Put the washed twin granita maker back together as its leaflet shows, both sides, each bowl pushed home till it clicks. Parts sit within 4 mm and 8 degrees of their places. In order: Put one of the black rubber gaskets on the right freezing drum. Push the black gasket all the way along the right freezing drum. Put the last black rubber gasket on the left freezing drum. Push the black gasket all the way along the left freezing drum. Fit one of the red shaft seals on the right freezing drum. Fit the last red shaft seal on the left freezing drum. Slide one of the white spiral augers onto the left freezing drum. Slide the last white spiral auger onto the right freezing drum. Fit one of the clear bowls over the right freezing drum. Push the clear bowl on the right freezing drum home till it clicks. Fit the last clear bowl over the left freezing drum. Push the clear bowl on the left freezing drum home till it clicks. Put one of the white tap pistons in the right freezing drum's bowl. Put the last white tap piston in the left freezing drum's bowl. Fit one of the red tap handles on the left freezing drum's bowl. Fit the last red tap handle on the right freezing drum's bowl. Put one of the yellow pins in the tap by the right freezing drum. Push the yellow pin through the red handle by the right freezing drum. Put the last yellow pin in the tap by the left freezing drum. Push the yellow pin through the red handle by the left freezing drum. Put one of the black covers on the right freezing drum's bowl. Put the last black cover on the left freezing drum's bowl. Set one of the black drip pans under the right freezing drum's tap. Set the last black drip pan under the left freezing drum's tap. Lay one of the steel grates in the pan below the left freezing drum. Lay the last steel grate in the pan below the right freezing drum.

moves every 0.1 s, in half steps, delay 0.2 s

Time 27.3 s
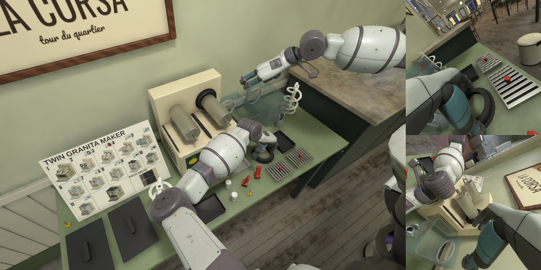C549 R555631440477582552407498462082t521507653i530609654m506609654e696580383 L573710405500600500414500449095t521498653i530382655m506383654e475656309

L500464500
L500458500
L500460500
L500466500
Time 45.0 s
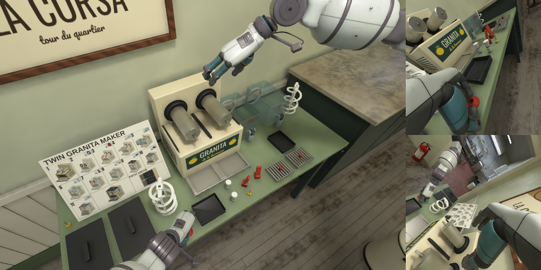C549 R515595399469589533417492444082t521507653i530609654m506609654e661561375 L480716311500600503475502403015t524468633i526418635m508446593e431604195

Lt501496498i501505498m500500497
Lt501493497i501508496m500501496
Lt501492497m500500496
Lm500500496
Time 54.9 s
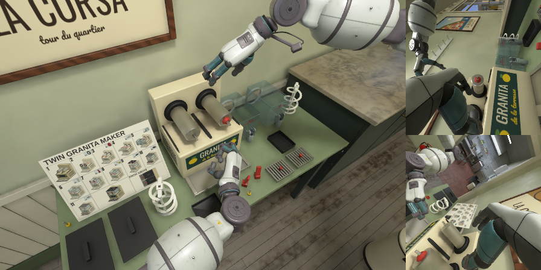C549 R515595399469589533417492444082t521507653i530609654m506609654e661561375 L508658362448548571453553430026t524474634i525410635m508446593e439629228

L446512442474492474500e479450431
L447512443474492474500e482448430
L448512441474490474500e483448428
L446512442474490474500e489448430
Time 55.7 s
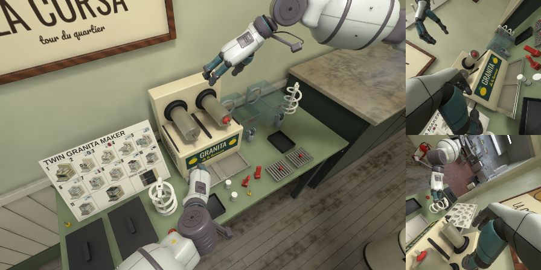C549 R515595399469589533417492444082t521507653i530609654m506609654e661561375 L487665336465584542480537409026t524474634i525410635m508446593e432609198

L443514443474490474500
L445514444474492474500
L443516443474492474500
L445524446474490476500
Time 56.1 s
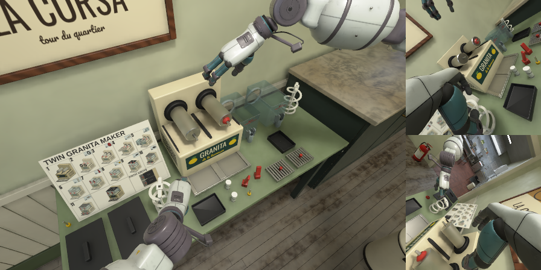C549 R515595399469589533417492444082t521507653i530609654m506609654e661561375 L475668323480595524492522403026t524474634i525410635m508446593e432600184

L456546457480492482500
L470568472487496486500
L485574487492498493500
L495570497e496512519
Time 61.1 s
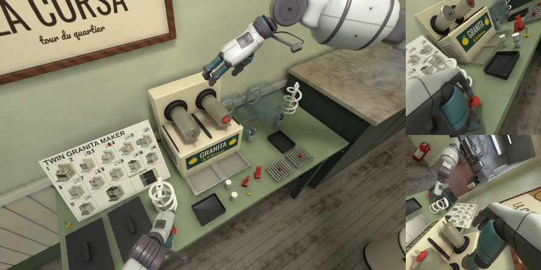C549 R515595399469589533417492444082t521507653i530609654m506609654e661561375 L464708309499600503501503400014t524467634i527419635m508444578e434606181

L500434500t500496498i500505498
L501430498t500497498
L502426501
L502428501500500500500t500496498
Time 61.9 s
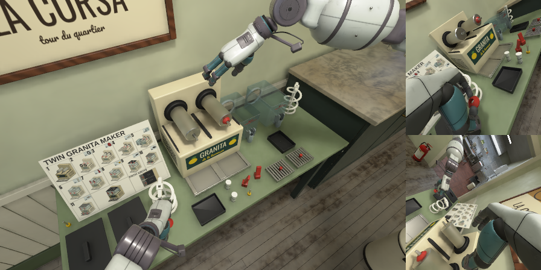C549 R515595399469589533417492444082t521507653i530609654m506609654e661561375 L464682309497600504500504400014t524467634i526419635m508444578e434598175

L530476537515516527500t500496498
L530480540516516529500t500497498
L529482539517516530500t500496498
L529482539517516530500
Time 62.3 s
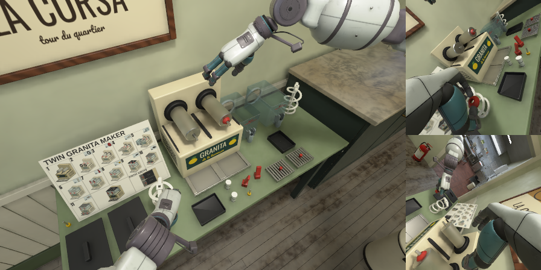C549 R515595399469589533417492444082t521507653i530609654m506609654e661561375 L469674317481597515489512401014t524467634i526419635m508444578e433598179

L527484538517516530500
L529484539517518530500i501506498
L528484541518518529500i500505498e497514537
L529484539518516529500i501506498
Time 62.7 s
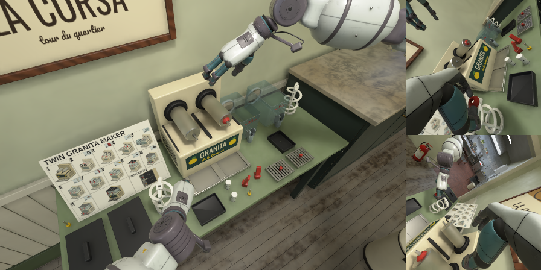C549 R515595399469589533417492444082t521507653i530609654m506609654e661561375 L474670326462588529473520406014t524467634i526419635m508444578e432601186

L527484538517516530500i501505498
L527486538516516529500
L526484540517516530500t500497498
L524486539517516530500
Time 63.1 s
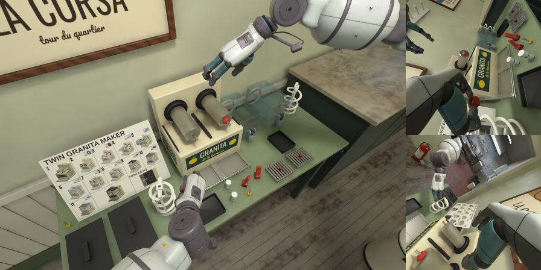C549 R515595399469589533417492444082t521507653i530609654m506609654e661561375 L479666335449574545457523413014t524467634i526419635m508444578e432605194

L527486538517518530500t501496498
L526484540518518529500t500495498i501506498
L524486539517516528500t500494497i501507497e502516533
L524486539516516529500t500493497i501508497e503514536
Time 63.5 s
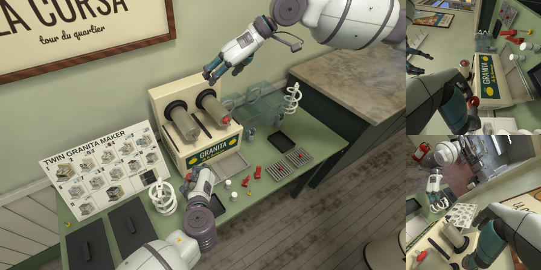C549 R515595399469589533417492444082t521507653i530609654m506609654e661561375 L484662343442557558443522421014t524466633i526419635m508444578e432610202

L523486541517516530500t500494497i501507497e503516531
L523486541517518530500t500495498i501506498
L521486540517518530500t500494497i501507497
L524486539518516529500t501493497i502508497
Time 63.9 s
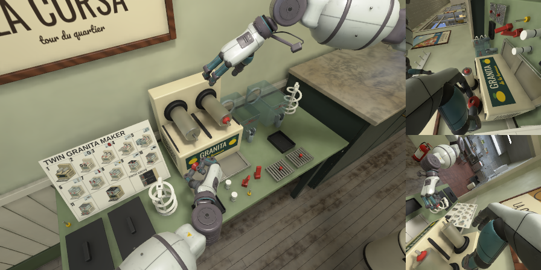C549 R515595399469589533417492444082t521507653i530609654m506609654e661561375 L490657354439534572428517432014t524466633i526419635m508444578e433614209

L521486540517516528500t501492497i502509497
L519486543517516528500t501495498i501506498
L509488553515516527500t500496498e505508535
L500490562512514523500t500495497e505504540
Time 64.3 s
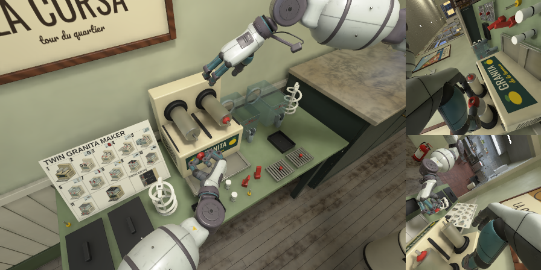C549 R515595399469589533417492444082t521507653i530609654m506609654e661561375 L494654361443514581419509442014t524466633i527419636m508444578e434618216

L486492558508508514500t501494497i501507497e505502532
L480498548t501495498i501506497
L484500525t500494498i501507497
Lt500495498
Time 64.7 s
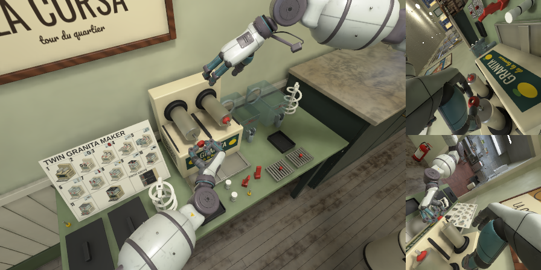C549 R515595399469589533417492444082t521507653i530609654m506609654e661561375 L494651375450498586414500450014t524466633i526419636m508444578e435620223

Lt500496498i501506498
Lt500497498i500505498
L499500502
L497500505502504501500i501505498
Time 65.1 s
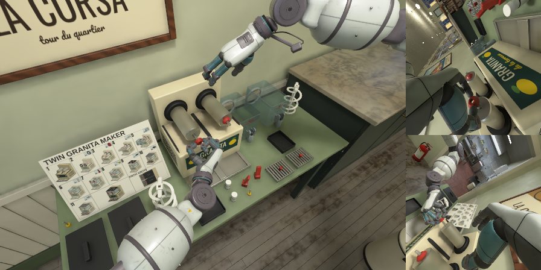C549 R515595399469589533417492444082t521507653i530609654m506609654e661561375 L492650377450498586414500450014t524466634i526419636m508444578e436620225

L495500509
L495500509499504502500
L494498510500502500500
L493498512
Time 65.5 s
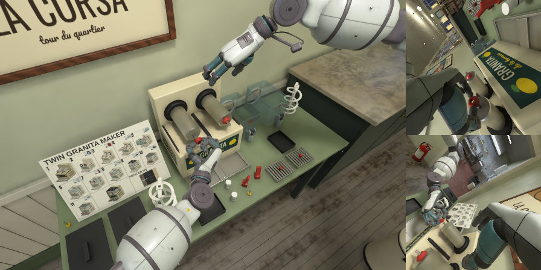C549 R515595399469589533417492444082t521507653i530609654m506609654e661561375 L492651378452497587413500452014t524466633i526419636m508444578e436621224

L492500514
L490500517
L488500521
L489500519e501496514
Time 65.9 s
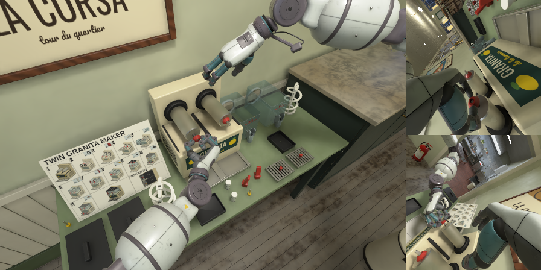C549 R515595399469589533417492444082t521507653i530609654m506609654e661561375 L490650381452497588412500452014t524466633i526419636m508444578e436621225

L490500517
L492500514
L494500510t500497499
hold
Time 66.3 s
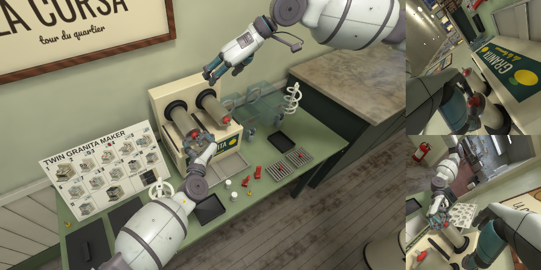C549 R515595399469589533417492444082t521507653i530609654m506609654e661561375 L488650385452497588412500452013t524466633i526420636m508444578e436621228

Li501505498
Lt500496498i501506497
hold
Li500504498
Lt500499500i500502500
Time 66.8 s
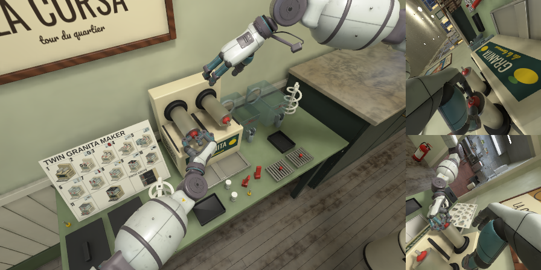C549 R515595399469589533417492444082t521507653i530609654m506609654e661561375 L487650386452497588412500452013t524466633i526420635m508444578e437621229

Lt500501500i501500500
Li500499500
Lt500502500
Li500498500
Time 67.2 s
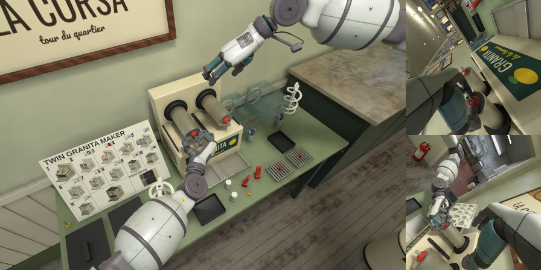C549 R515595399469589533417492444082t521507653i530609654m506609654e661561375 L487650386452497588412500452014t524466633i527419635m508444578e437621229

Lt500504501i500496500
Lt500504500i500496500
hold
Lt500502500
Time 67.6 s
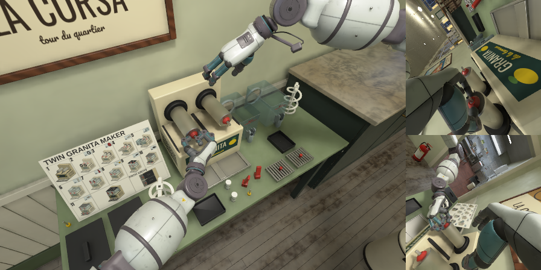C549 R515595399469589533417492444082t521507653i530609654m506609654e661561375 L487650386452497588412500452019t524469633i526416635m508444578e437621229

Lt500503500i499497500m500501502
L498500499t500507500i499493500m500501507
Lt500508501i499493500m500500507
Li499494500m500500508
Lt500500501i499498500m500500507
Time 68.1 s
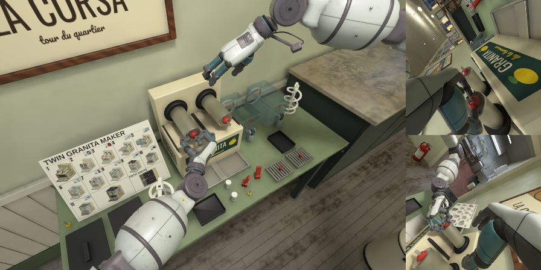C549 R515595399469589533417492444082t521507653i530609654m506609654e661561375 L487650386452497588412500452025t524475633i525412635m508445581e437621229

Lt500498500i499500500m500501506
Li500501500
Lt500498499i500501500
R497500498 L499500502
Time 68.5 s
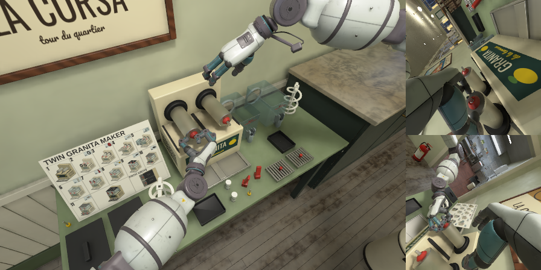C549 R515595399469589533417492444082t521507653i530609654m506609654e661561375 L487650385452497588412500452031t524478634i524407635m508446591e437621228

R490504494498500499500
R478508486497500496500e476506505
R467510477497502494500e466514508
R458514469495502493500e453518510
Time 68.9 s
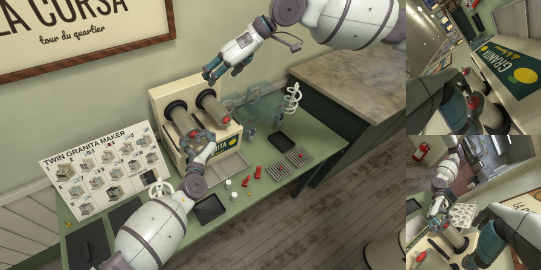C549 R515595398469589533417492444082t521507653i530609654m506609654e660561375 L487650386452497588412500452028t524476633i524408635m508446592e437621228

R450518463496502491500e444518510
R442520456494504490500e432522510
R433520448492506489500e422530509 Le500500500
R428522444492508489500e414538507
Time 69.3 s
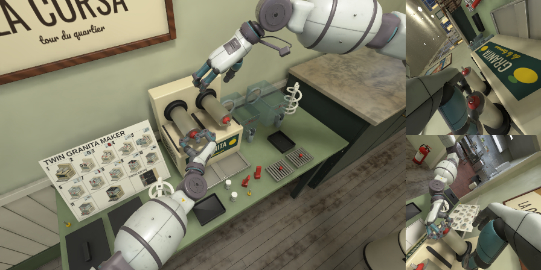C549 R506598392475592530416495445082t521507653i530609654m506609654e650564377 L487650386452497588412500452028t524476633i524408635m508446592e437621228

R425524437492510491500e411540503
R424522432492510491500e411546498
R425520430491512492500e404552494
R426522428488516493500e405556490
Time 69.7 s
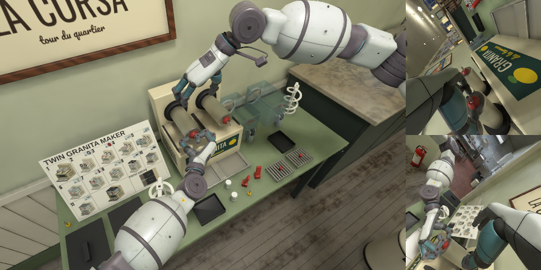C549 R494603382483595526414499450082t521507653i530609654m506609654e632572378 L487650386452497588412500452028t524476633i524408635m508446592e437621228

R428518428488516493500e406556484
R433516428487516495500e411556480
R437514432489518496500e415556475
R442514435489520496500e423556473
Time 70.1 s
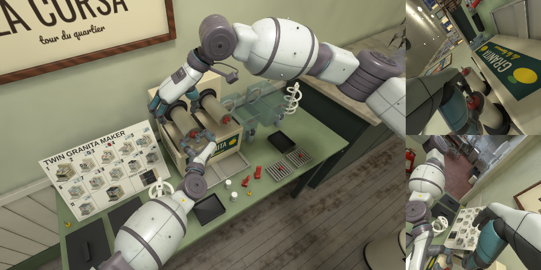C549 R478607366492598519409500459082t521507653i530609654m506609654e612583376 L487650386452497588412500452028t524476633i524408635m508446592e437621228

R448510441488518498500e429550471
R454508447488518498500e441546471
R462506453489516499500e447540472
R470504460491514500500e456536475 Li500500501
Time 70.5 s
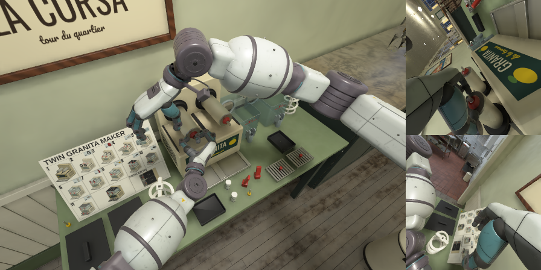C549 R464610350498600509404500473082t521507653i530609654m506609654e595595370 L487650386452497588412500452028t524476633i524408635m508446592e437621228

R477504471491510500500e468530480
R484502480494508499500e477520485
R491502488e484508491
R496502495500502500500
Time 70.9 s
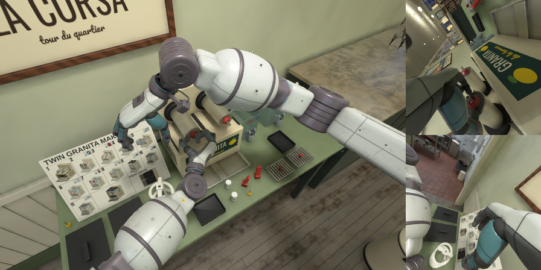C549 R458611341500600501401500483082t521507653i530609654m506609654e585602365 L487650386452497588412500452028t524476633i524408635m508446592e437621228

hold
hold
L504500493
L508500486i500500499
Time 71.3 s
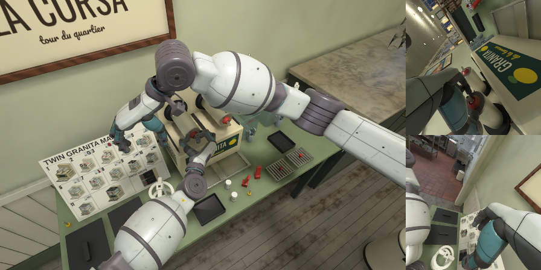C549 R456611339500600500401500486082t521507653i530609654m506609654e583603364 L487650386452497588412500452028t524476633i525408635m508446592e437621228

L513502477i500500499
L518500469
L525500452e494494474
L528500438500498500500e493494464
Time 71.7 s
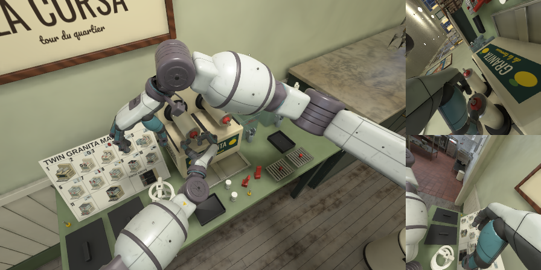C549 R456611339500600500401500486082t521507653i530609654m506609654e583603364 L489650383452497588412500452028t524476633i525408635m508446592e436621227

L511502431503496495500e494502449
L485504429506494490500e497510432
L453506432510490483500e498512418
L433508435510488478500e500508415
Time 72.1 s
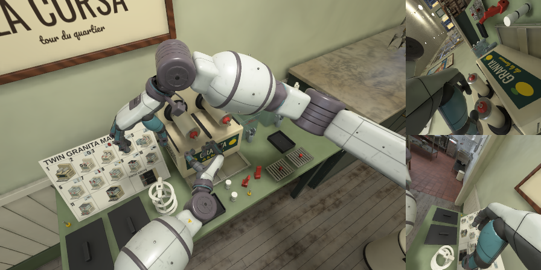C549 R457611339500600500401500486082t521507653i530609654m506609654e583603364 L493651369450498587413503450028t524476633i525408635m508446592e435620219

L422508435510486478500e501502413
L418508433510482478500e503496417
L416508432510478478500e504490424
L416508432509476480500e503484433
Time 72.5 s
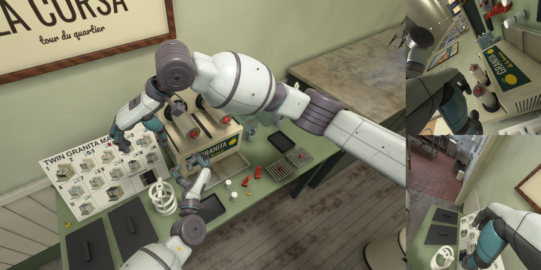C549 R456611339500600500401500486082t521507653i530609654m506609654e583603364 L480652356444500583419517444028t524476633i525408635m508446592e435621201

L416510432507476483500e503480437
L418508433506474485500e505480443
L418508433505472487500e505480450
L418508433504470489500e505478455
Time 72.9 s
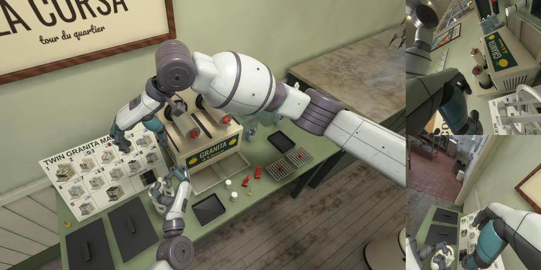C549 R456611339500600500401500486082t521507653i530609654m506609654e583604364 L460654339430506571434534433028t524476633i525408635m508446592e435618185

L417508435503468490500
L417506435500468491500
L419510436498468495500
L423510441497468496500
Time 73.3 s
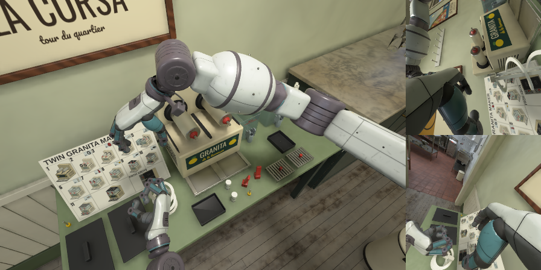C549 R456611339500600500401500486082t521507653i530609654m506609654e583603364 L441656324417511555453541422028t524476633i525408635m508446592e437613175

L438508451497474498500
L455506466498480499500
L476502482
L491500495
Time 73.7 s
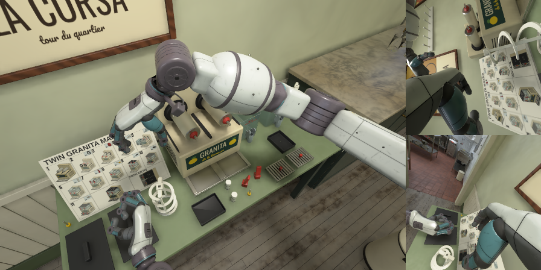C549 R456611339500600500401500486082t521507653i530609654m506609654e583603364 L426657311409514538470541414028t524476633i525408635m508446592e438609168

hold
hold
B504500500
B516500500
B532500500
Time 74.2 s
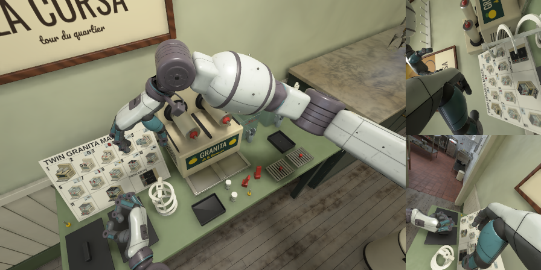C549 R456611339500600500401500486082t521507653i530609654m506609654e583603364 L424658309407514535473541413028t524476633i525408635m508446592e438608167

L495508509 B545500500
B553500500
L496506507498498499500 B554500500
B548500500
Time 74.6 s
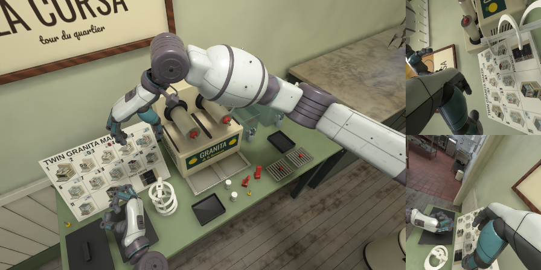C549 R453610345500600501401500486082t521507653i530609654m506609654e577603374 L420656316407513535473541413028t524476633i525408635m508446592e432608177

B536500501
B520500501
hold
hold
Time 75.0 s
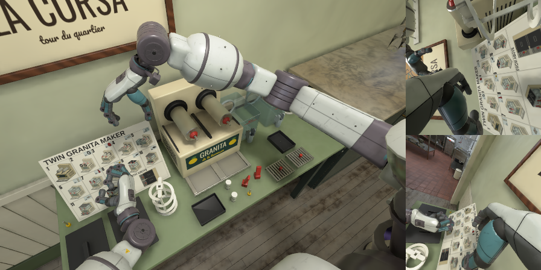C549 R440612367500600500401500486082t521507653i530609654m506609654e567603392 L408658337407514534474540412028t524476633i525408635m508446592e422609195

hold
hold
hold
hold
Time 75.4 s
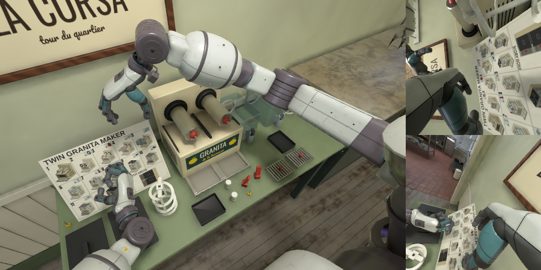C549 R439611367500600500401500485082t521507653i530609654m506609654e566603393 L407657338407514534474541412028t524476633i525408635m508446592e421609196

hold
hold
hold
hold
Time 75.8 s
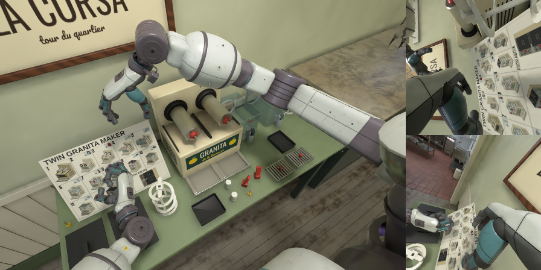C549 R439611368500600500401500485082t521507653i530609654m506609654e566603393 L407658338407514534474541412028t524476633i525408635m508446592e421609196

R505518491t500503500i500495500m500497500 L489512496493496496500
R512538479t500507500i500492500m500493500 L478526490487492490500
R520558465t500510500i500490500m500490500 L468536487480490486500
R525570459t500511500i500489500m500489500 L461544483475488484500
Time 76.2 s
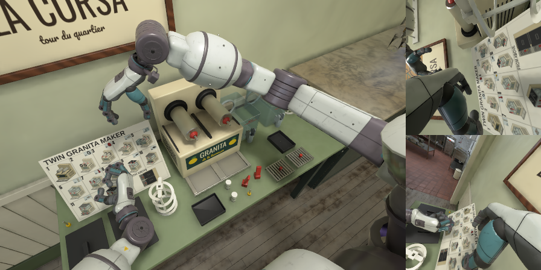C549 R440612367500600500401500485081t521507653i530608654m506609654e566604393 L406659338407516533475539411028t524476633i525408635m508446592e421608196

R528578454t500511500i500494500m500489500 L458550481471486482500
R526580453t500508500i500495500m500495500 L458552481472486480500
R527582451498498499500t500502500i500496500m500496500e526550499 L465550480472488477500
R527584451t500502500 L472548480474490474500
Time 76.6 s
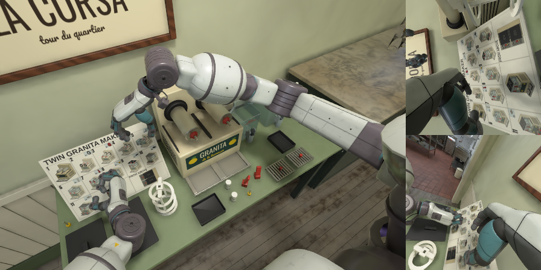C549 R445626359500600500401500486055t522520653i530595654m506596654e571615393 L398668334407531521487526404028t524476633i525408635m508446592e421607196

R529580452t500503500i500498500m500498500 L477544480475492472500
R527580451t499500500 L484544480477492471500
R525576455t500502500i500499500 L492540482478496469500
R524570458t500500499 L497536485479498468500
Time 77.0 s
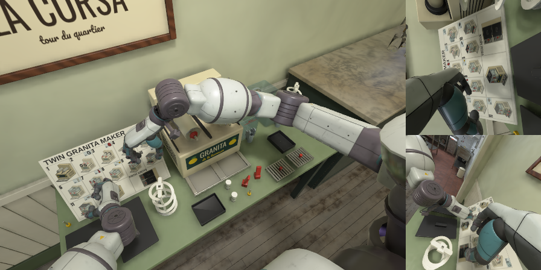C549 R451644348500600500401500485047t522524653i530591654m506592654e577626392 L392680329413549506498507400028t524476633i525408635m508446592e421606196

R521556466t500501500 L502530488483500465500
R514540476 L508526491487500463500
R507520488i500501500 L514518496491502463500
L518512501494504462500
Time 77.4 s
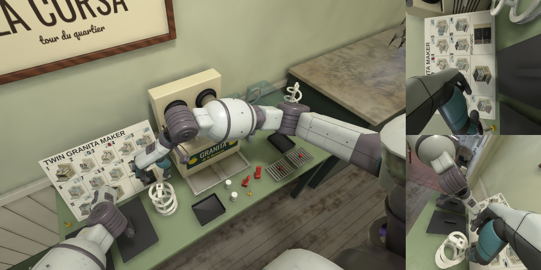C549 R456658339500600500401500485045t521525653i530591654m506591654e582637390 L391689325427568495499493400028t524476633i525408635m508446592e420604196

L520504505498506462500
L522496510501506462500
L523486515505506462500
L525478521509506464500e498484499
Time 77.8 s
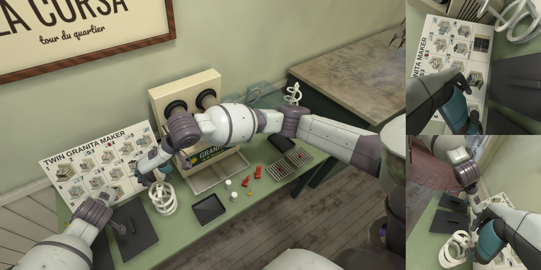C549 R457661338500600500401500485046t521525653i530591654m506591654e582638389 L396693324447584493494488401028t524476633i525408635m508446592e420602196

L523468524512506466500
L519460527515506465500
L516452529519504467500
L510444531524504470500
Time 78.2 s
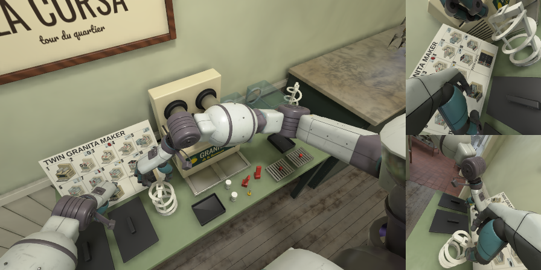C549 R457661338500600500401500485046t521525653i530591654m506591654e582638389 L402689329470595501487497401028t524476633i525408635m508446592e420599196

L506436531526502471500
L501432531527500472500
L496428532528500475500
L490424531528498475500
